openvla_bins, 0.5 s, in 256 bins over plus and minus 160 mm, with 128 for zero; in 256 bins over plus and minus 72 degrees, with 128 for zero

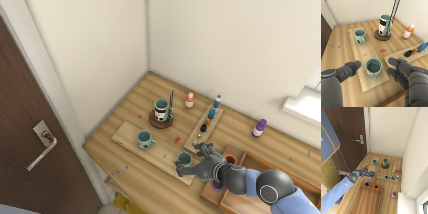R 106 184 944, -40 -6 91, 84 -43 34, 71, tips 0 -47 176, 15 46 178, -15 46 178. Camera 971, 2 -60 -80

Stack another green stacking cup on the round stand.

121 145 166 128 128 128 107 128 131 128 128 125 128 128 125 128
